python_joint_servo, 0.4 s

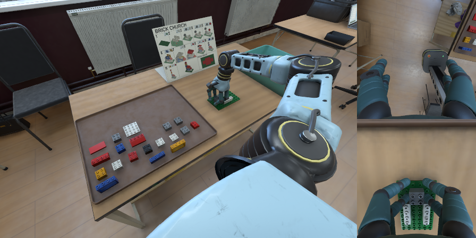R joints 95 89 -113 75 100 -73 -5, 380 -591 32, 1 9 -100, 98 -20 -1, 23, tips 19 -20 131, 19 19 131, -19 21 132, -19 -21 131. L joints 141 71 -115 107 -67 108 -53, 397 338 314, 0 0 -100, 0 -100 0, 112, tips 19 66 131, 19 -66 131, -19 -66 131, -19 66 131. Torso joints 660. Head -44 50. Camera 108 -54 556, 46 -45 -77, -70 -72 0
right.servo_j([1.654, 1.556, -1.966, 1.313, 1.747, -1.279, -0.081])
right.gripper.move(0.023)
right.move_thumb(0.019, -0.020, 0.131)
right.move_index(0.019, 0.019, 0.131)
right.move_middle(-0.019, 0.021, 0.132)
right.move_ring(-0.019, -0.021, 0.131)
left.servo_j([2.464, 1.241, -1.999, 1.875, -1.178, 1.892, -0.934])
left.gripper.move(0.112)
left.move_thumb(0.019, 0.066, 0.131)
left.move_index(0.019, -0.066, 0.131)
left.move_middle(-0.019, -0.066, 0.131)
left.move_ring(-0.019, 0.066, 0.131)
torso.move(0.660)
head.move(-0.769, 0.873)

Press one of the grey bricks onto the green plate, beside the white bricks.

right.servo_j([1.635, 1.544, -1.979, 1.298, 1.766, -1.249, -0.091])
right.move_index(0.019, 0.020, 0.131)
right.move_middle(-0.019, -0.005, 0.121)
right.move_ring(-0.019, 0.005, 0.120)
left.servo_j([2.462, 1.236, -1.999, 1.872, -1.177, 1.891, -0.933])
